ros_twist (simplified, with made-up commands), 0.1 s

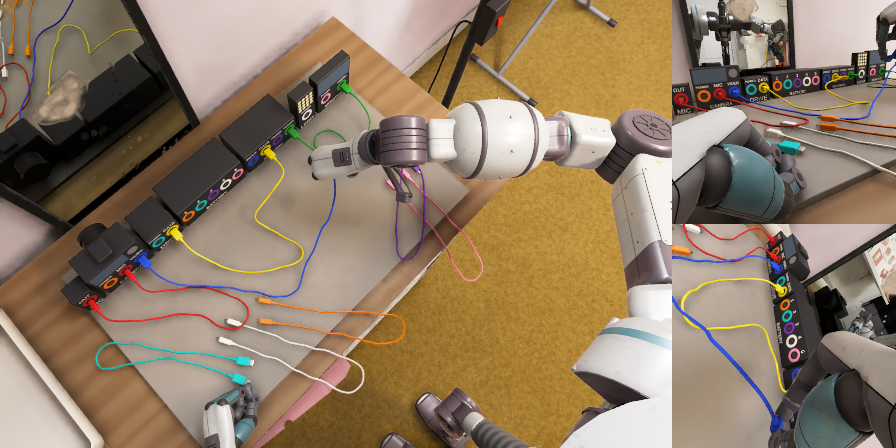R 700 -226 130, 32 -23 -92, 60 80 1, 2, tips 21 42 153, 25 73 156, 9 55 80. L 484 238 -6, 14 -55 -82, -94 18 -29, 0, tips 46 -81 125, 29 -56 79, 8 -50 80. Base. Camera 374 84 1095, 22 -22 -95, -70 -71 0

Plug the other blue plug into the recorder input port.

right_twist: {linear: {x: 0.106, y: 0.144, z: -0.002}, angular: {x: -0.05, y: -0.30, z: 0.91}}
right_gripper: {position: 0.000}
right_thumb: {thumb_x: 0.000, thumb_y: 0.000, thumb_z: 0.000}
right_index: {index_x: 0.000, index_y: 0.000, index_z: 0.000}
right_middle: {middle_x: 0.000, middle_y: 0.000, middle_z: 0.000}
left_twist: {linear: {x: 0.000, y: 0.000, z: 0.000}, angular: {x: 0.00, y: 0.00, z: 0.00}}
left_gripper: {position: 0.000}
left_thumb: {thumb_x: 0.000, thumb_y: 0.000, thumb_z: 0.000}
left_index: {index_x: 0.000, index_y: 0.000, index_z: 0.000}
left_middle: {middle_x: 0.000, middle_y: 0.000, middle_z: 0.000}
cmd_vel: {linear: {x: 0.000, y: 0.000}, angular: {z: 0.00}}
